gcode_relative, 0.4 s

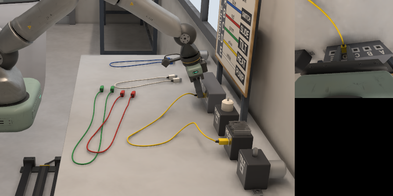R 722 -47 50, 30 5 -95, 1 100 6, 16. Base. Camera 410 -1505 643, 8 92 -39, 100 -8 3

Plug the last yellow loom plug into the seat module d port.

G91 G1 X-8.9 Y-0.1 Z-0.3 A0.0 B0.0 C0.0 S0.0
